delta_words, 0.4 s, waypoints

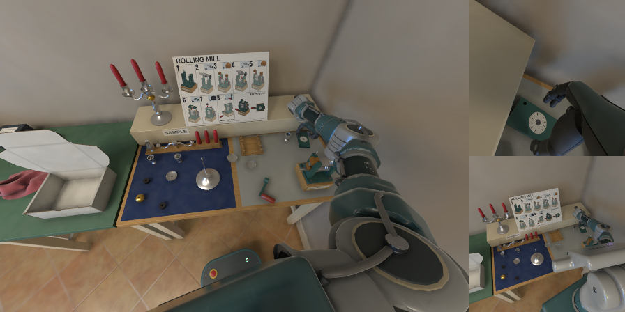R 380 625 573, -1 100 1, 99 1 -11, 67, tips 15 6 124, 24 88 125, 7 88 126, -10 40 66, -21 39 60. Camera 665, 0 82 58, 100 0 0

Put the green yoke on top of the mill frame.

R left 1 down 23 close 12t500509500i500492500m500492500r500500500l500500500
